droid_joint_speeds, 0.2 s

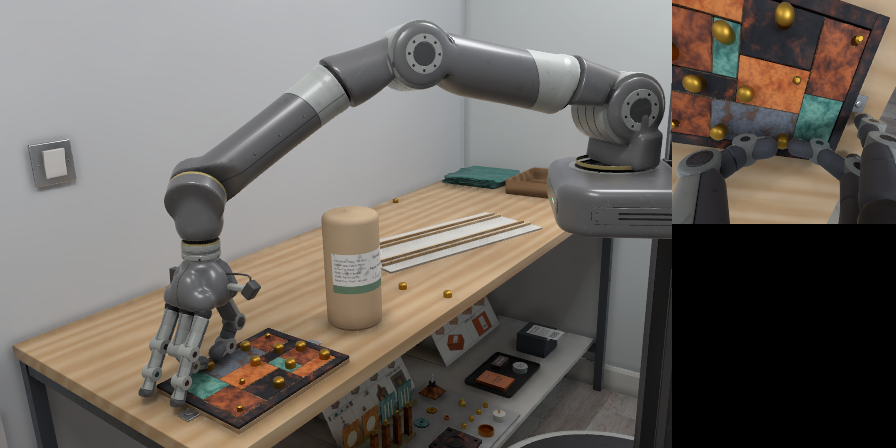R joints -26 68 6 54 -21 64 -60, 704 370 22, 2 7 -100, 29 95 7, 11, tips 0 -20 156, 30 100 175, 0 14 159, -30 102 174. Torso joints 715. Base. Camera 268 1203 510, 24 -93 -28, -97 -23 -5

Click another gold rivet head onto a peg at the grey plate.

[0.00, -0.01, 0.00, 0.00, -0.01, 0.02, -0.01, 0.88, 0.000, -0.006, -0.001, 0.000, 0.008, -0.004, 0.000, 0.012, 0.000, 0.000, 0.000, 0.000, 0.001, 0.000, 0.000, 0.00]
